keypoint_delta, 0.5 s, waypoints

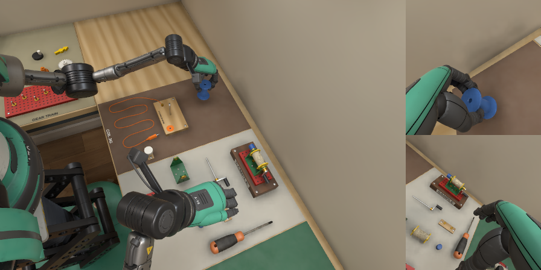R 31 557 140, 0 100 0, 89 0 45, 96, tips 15 -12 123, 21 106 124, 4 106 125, -13 107 122, -28 104 102. L 49 702 596, -1 100 0, -88 -1 -47, 19, tips 15 -28 123, 24 -63 125, 6 -60 125, -10 -41 57, -21 -41 52. Base. Camera 785, 5 87 50, 100 -6 0

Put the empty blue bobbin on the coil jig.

R500500500 L460456472516500511484498504t501489498i499506499m500506498r499497498l500499499 B500500500
